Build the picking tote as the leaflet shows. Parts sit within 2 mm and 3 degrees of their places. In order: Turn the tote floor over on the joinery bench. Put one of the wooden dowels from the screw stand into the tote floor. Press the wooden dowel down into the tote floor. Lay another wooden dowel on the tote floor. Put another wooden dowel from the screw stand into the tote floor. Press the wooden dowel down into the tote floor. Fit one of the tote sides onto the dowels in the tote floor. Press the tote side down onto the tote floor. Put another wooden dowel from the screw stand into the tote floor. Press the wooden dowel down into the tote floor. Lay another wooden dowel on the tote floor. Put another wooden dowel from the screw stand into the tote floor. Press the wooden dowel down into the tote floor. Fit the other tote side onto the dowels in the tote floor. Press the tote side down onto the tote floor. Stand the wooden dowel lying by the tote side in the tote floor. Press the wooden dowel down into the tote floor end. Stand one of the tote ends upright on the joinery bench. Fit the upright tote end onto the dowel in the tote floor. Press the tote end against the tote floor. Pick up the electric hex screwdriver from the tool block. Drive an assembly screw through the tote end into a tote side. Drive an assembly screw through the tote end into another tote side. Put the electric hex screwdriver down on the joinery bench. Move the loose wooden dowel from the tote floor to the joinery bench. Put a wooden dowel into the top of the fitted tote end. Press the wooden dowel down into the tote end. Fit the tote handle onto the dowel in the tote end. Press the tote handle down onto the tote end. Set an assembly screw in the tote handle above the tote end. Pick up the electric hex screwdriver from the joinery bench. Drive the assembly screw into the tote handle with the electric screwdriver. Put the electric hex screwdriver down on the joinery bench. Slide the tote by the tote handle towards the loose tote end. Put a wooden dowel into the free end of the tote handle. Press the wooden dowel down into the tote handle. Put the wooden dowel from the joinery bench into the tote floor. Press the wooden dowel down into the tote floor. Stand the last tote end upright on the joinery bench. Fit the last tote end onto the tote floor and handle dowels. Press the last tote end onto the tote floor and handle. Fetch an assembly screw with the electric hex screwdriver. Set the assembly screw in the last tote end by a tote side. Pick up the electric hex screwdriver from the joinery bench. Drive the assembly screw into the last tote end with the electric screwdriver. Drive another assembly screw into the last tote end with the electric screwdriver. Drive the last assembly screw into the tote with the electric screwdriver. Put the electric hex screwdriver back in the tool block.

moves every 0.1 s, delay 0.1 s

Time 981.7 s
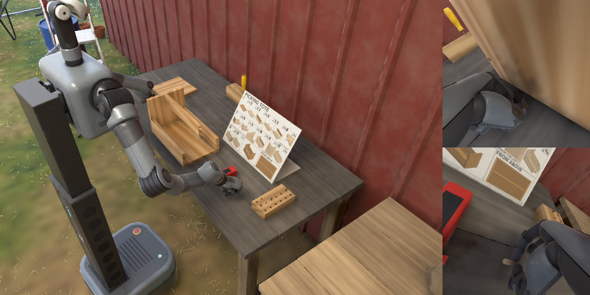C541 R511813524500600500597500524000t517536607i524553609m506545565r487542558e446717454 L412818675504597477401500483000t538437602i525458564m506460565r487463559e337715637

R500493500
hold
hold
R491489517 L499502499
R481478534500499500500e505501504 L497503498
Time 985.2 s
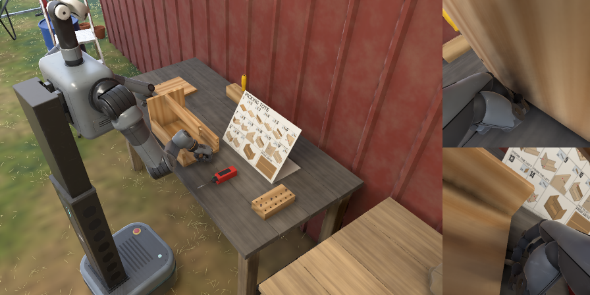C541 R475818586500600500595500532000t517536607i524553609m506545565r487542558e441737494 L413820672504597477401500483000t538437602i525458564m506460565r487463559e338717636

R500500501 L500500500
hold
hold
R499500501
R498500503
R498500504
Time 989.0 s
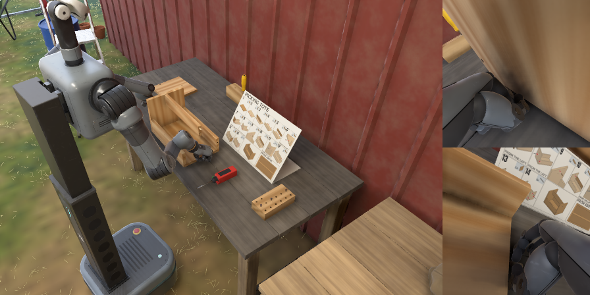C541 R474818588494599509597503525000t517535608i524553609m506545565r487542558e440737493 L413820672504597477401500483000t538437602i525458564m506460565r487463559e338717636

R498501503
Lt499498499
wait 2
Rt502506498i499494496
Rt503508496i500492494
R498500503t503508496m500500499r500501499 Lt498497498
R497500504t503509497i499491494
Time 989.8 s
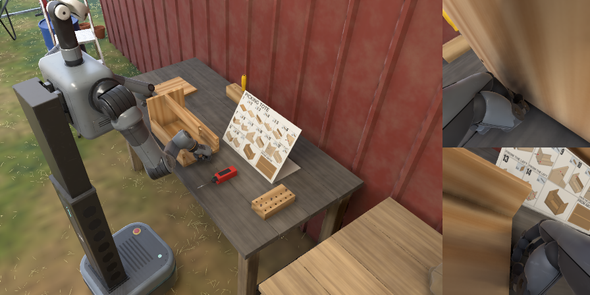C541 R474818588494599509597503525000t516536607i524553609m506545565r487542558e439737494 L413820672504597477401500483000t538437602i525458564m506460565r487463559e338717636

R497500504
R496500505
hold
hold
hold
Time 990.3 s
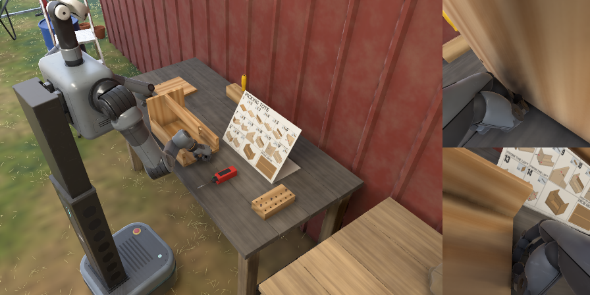C541 R473818589494599509597503525000t516537607i524553609m506545564r486543557e439738495 L413820672504597477401500483000t537437602i525458564m506460565r487463559e338717636

R499500502t503506498m500500499r500500499 Lt499497497
R500500500t503504498i500494496
Rt501501500i500498499r500499500 Lt499496497
Rt500499500i500501500m500500501r500500501
Rt500499500m500500501
Rt500498500i500502500 Li500499500
Rt500497500i500503500
Rt501494501i501508500m500500502r500499501
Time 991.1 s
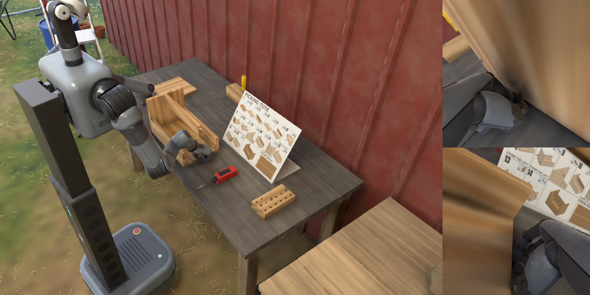C541 R473818589494599509597503526000t515536607i525554609m506545564r486543558e439737494 L413820672504597477401500483000t537436602i525457564m506460565r487463559e338717636

Rt502491501i501508500m500499505r500499504
Rt502490501m500499507r500498506
Rt503492501m500499507r500498506
Rt503494501m500500505r500499505 Lt500497498
R499495500t504495501
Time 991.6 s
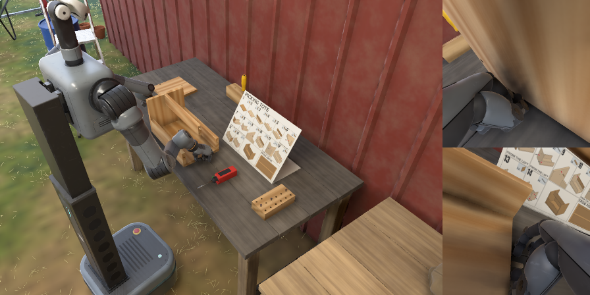C541 R474818588494599509597504526010t515527607i525563609m506543571r487541563e439737494 L413820672504597477401500483000t537436602i525456564m506460565r487463559e338717636

R500490499m500500502
R503488495t503498500m500500501r500500501
R506488490t499504500 Lt499497498
R508488487t498506499 Li500499500
R509488487
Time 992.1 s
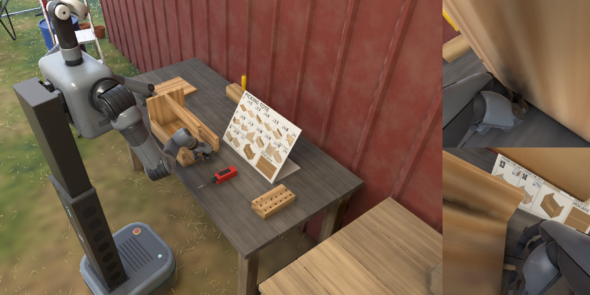C541 R475814587494599509597503526013t519524608i525563609m506543575r487540567e440737491 L413820672504597476401500483000t537435601i525456564m506460565r487463559e338717636

R506493492t499503500
Re504498497
Lt499498498
hold
hold
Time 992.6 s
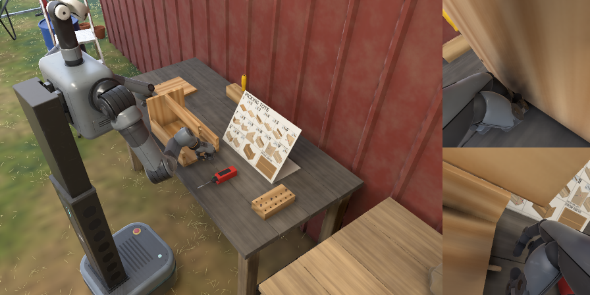C541 R477810583494599509597503526008t517529608i525563609m506543575r487540567e442735487 L413820672504597476401500483000t537435601i525455563m506460565r487463559e338717636

Rt512506501i501509504m500501506r500500501
Rt534522500i503535509m500511531r500499516
Rt546540490i506559501m500553549r499526547
Rt536552475i507566482m500596527r494577545 Lt499499499
Rt507554466m500595493r492597515
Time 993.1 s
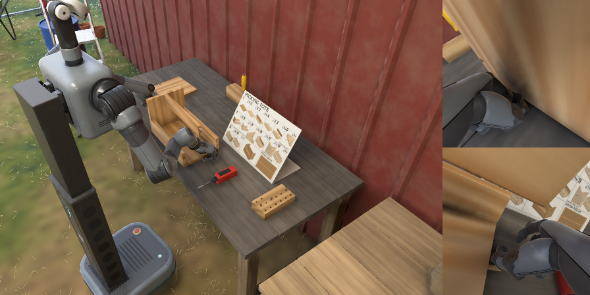C541 R477810583494599509597503526020t560556605i530611617m506573621r487550603e442735487 L413820672504597476401500483000t537435601i525455563m506460565r487463559e338717636

Rt493537474r493572487
Rt490517489i500503497m500513491
Rt495502501i498480514m500492507r499509492
Rt500488512i493430517m500449521r502480512 Lt499499500
Rt493477520i492406483m500406498r507425512
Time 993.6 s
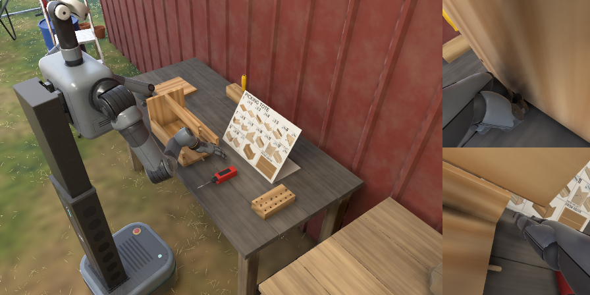C541 R477810583494599509597503526019t561600577i532628609m506641612r479639603e442735487 L413820672504597477401500483000t537435601i525455563m506460565r487463559e338717636

Rt480469522i495429450m500409456r508402474
Rt479476515m500446443r505429445
Rt484486506m500486463r501474447
Ri500500494
Rt498497501m500500493
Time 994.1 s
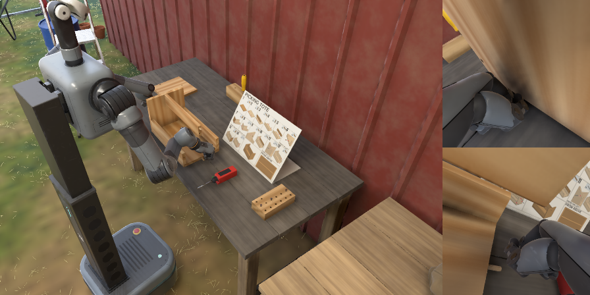C541 R477810583494599509597503526000t540567601i525542566m506540570r487537561e442735487 L413820672504597477401500483000t537435602i525455563m506460565r487463559e338717636

R500500499500499500500t498498501i500500498 Lt500500499
R501505496498493498500 Lt501501500
R503510492495487497500 Lt501502500
R504511490494485496500t498500500
R504511490495485496500
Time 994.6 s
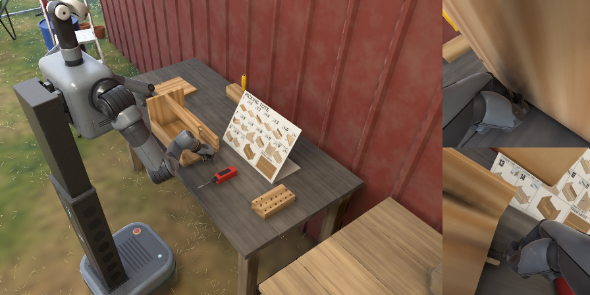C541 R478813580497600504593502538000t538564602i525542565m506540565r487537560e444734485 L413820672504597477401500483000t538437602i525455563m506460565r487463559e338717636

R503511490495484496500t499501500 Lt500499500
R502510490495485496500t500501500 Lt499499500
R501506494497491497500 Lt499498500
R500502498t499500499
Lt500499500i500501500
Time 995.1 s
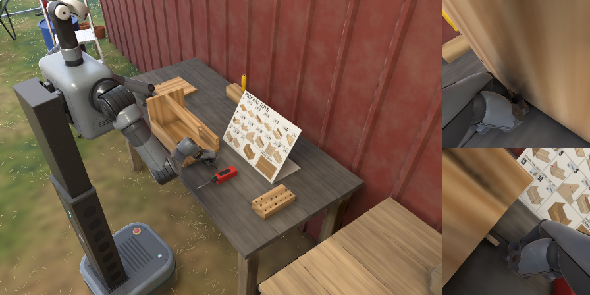C541 R480818576503600496581500558000t538564603i525542565m506540565r487537560e448732483 L413820672504597477401500483000t537437602i525455564m506460565r487463559e338717636

Ri500500499
R500501501
R496504505t500501500 L500500500501500500500i500501500
R492507509 L499501499501499499500
R493506509e500502509 L500501498t499498499i500501500
R495502506e502501506 L501501497i500501500
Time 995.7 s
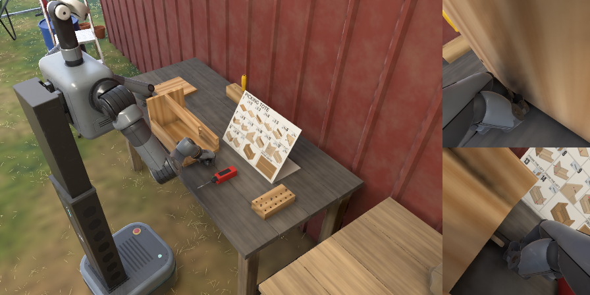C541 R478820578503600496582500558000t538563602i525542564m506540565r487537560e446733485 L413820672505597477401501483000t537437602i525456564m506460565r487463559e337717636

R496500505e500501504 L503500496
R495499506e498502505 L503500495t500498498i500501500
R495499508t500501499 L504500494t500497498
R494499509 L505501493i500501500
R493499509 L505501492t501496497
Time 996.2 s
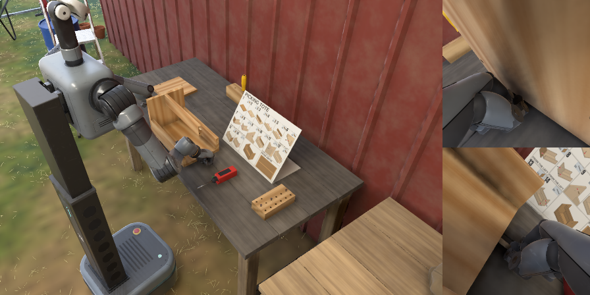C541 R477821580503600496582500557000t536563602i525542564m506540565r487537560e447733487 L413820671505597478402501482000t536438603i525457564m506460565r487463559e336717636

R492499510t501502499 L506501491
R492499511t502502499i500501500 L507501491t502495496i500501500
R492499511 L507501490t502494496
R491499512 L508501489
R490499513t503502498 L508501488t503493496
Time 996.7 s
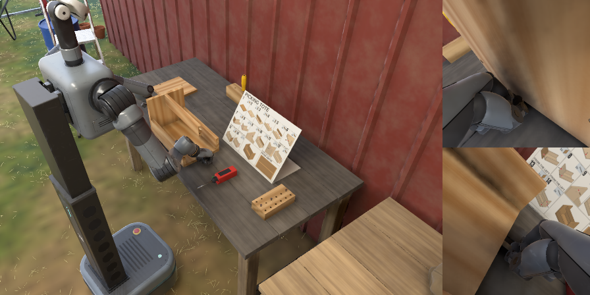C541 R476821581504600495582500557000t535563602i525544564m506540565r487537560e446734488 L413820671505597478402501481000t535438603i525457564m506460565r487463559e336716636

R490498513 L509501488t503493495
R490498513500498501500 L509501487t503492495
R490498513t504502499i500501500 L510501487t504492494
R490498513t505502499 Lt504491494
R490498513
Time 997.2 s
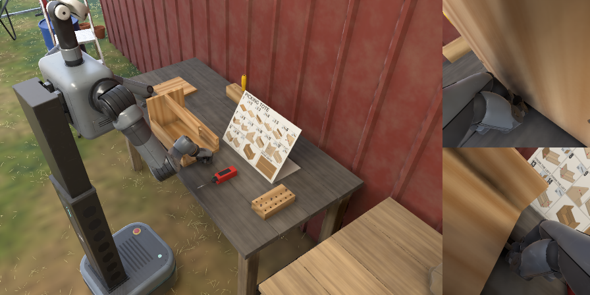C541 R475821582503600495583500556000t534564602i525545564m506540565r487537560e446734489 L413820671505597478402501481000t535438603i525457564m506460565r487463559e335716636

Ri500501500 Lt504491493
Rt506502499 Lt505491493
Lt505491492
Ri500501500 Lt505490492
Rt507502498 L511501486
L510501487t504490492
R494498508 L508501491
R497498503t508502498 L505500496t504490491
R501497499 L501499501i500500501
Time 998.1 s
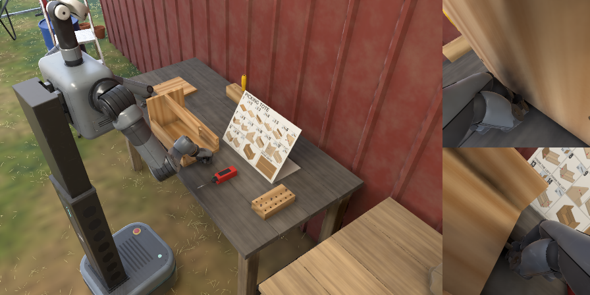C541 R475821582503600495583500556000t536565602i525547563m506540565r487537560e446734489 L413820671505597478402501481000t537437602i525457564m506460565r487463559e336717636

R504495494 L497496506i500500501
R508490488t504502498i500498500 L492491513t501492493i500501500
R511488483t500501500 L488489518t500497497i500501500
R508492488t497498501i500497500 L491492513t498503503
Rt495497502 Lt497505504
